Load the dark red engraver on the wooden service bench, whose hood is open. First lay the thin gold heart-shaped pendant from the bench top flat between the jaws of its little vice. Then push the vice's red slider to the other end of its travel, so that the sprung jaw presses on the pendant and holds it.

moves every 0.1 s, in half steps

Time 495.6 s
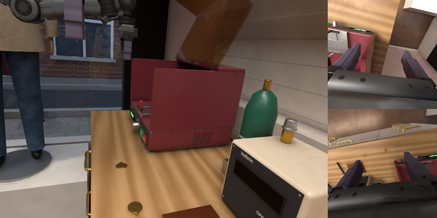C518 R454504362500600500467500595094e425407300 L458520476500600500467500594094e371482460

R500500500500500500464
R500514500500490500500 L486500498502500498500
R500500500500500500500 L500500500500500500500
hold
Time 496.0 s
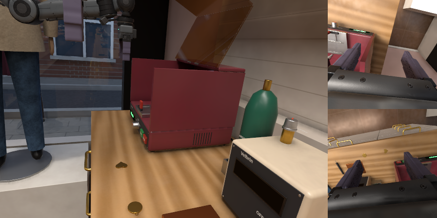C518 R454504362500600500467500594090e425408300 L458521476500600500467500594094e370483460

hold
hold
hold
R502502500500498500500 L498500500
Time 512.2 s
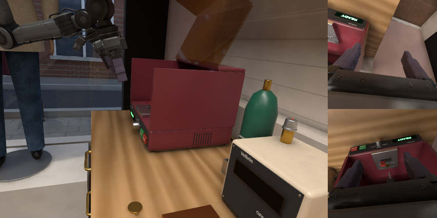C518 R465533424528595509469500595093e451450346 L445533477542588521455500589094e335507478

hold
hold
hold
hold
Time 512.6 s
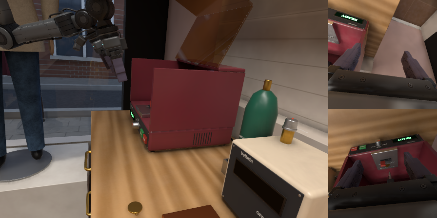C518 R465533424528595509469500595093e451450346 L445533477542588521455500589094e335507478

done
